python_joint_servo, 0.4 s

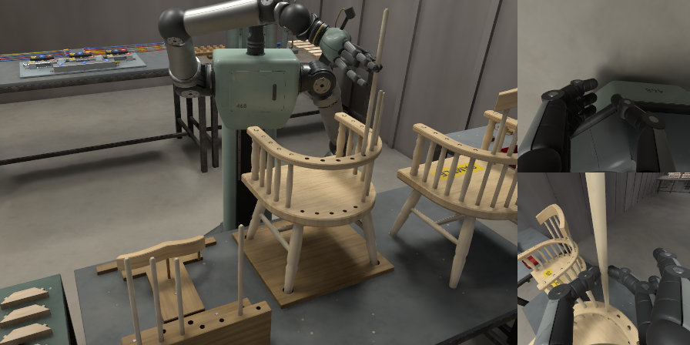R joints 133 9 -95 79 -33 11 -140, 601 231 1266, 49 79 -38, 85 -53 0, 7, tips 0 -13 145, 23 78 145, 0 12 146, -23 78 145. L joints -10 29 -118 48 25 -24 -74, -140 295 212, 0 -2 -100, 100 1 0, 20, tips 0 20 145, 23 -18 146, 0 -18 146, -23 -18 146. Torso joints 555. Base. Camera 1656 -192 1566, -87 12 -48, 12 99 3
right.servo_j([2.323, 0.163, -1.662, 1.375, -0.579, 0.199, -2.448])
right.gripper.move(0.007)
right.move_thumb(0.000, -0.013, 0.145)
right.move_index(0.023, 0.078, 0.145)
right.move_middle(0.000, 0.012, 0.146)
right.move_ring(-0.023, 0.078, 0.145)
left.servo_j([-0.174, 0.501, -2.064, 0.846, 0.439, -0.418, -1.289])
left.gripper.move(0.020)
left.move_thumb(0.000, 0.020, 0.145)
left.move_index(0.023, -0.018, 0.146)
left.move_middle(0.000, -0.018, 0.146)
left.move_ring(-0.023, -0.018, 0.146)
torso.move(0.555)
base.move(0.000, 0.000, 0.000)

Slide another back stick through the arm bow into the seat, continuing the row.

right.servo_j([2.314, 0.169, -1.665, 1.394, -0.573, 0.182, -2.448])
right.gripper.move(0.000)
right.move_thumb(0.000, -0.003, 0.141)
right.move_middle(0.000, -0.002, 0.141)
left.move_index(0.023, -0.019, 0.147)
left.move_middle(0.000, -0.019, 0.147)
left.move_ring(-0.023, -0.019, 0.147)
